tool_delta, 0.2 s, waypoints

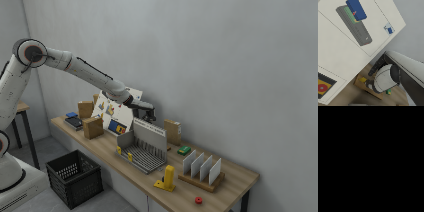R -87 564 1174, 18 98 -13, 79 -7 61, 4, tips 21 48 177, 22 85 178, 9 62 106, -14 57 94, -30 55 85. Base. Camera 643, -1 35 94, 100 3 0

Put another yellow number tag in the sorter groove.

R500499513500500500499t500500500i500501500m500500500r500500500l500500500
